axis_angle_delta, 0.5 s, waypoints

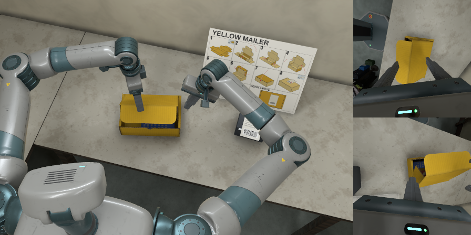R 623 -159 162, 2 31 -95, 8 95 31, 0. L 590 24 225, -3 -5 -100, 91 40 -5, 95. Base. Camera -73 -227 1396, 46 7 -89, 17 -99 1

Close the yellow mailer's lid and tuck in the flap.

right position: 0.0 -0.1 0.0
left position: 0.6 -4.0 -4.0; rotation: 0.17 -0.12 -0.98 16.1; gripper: 12.5
base: 0.0 0.0 0.0
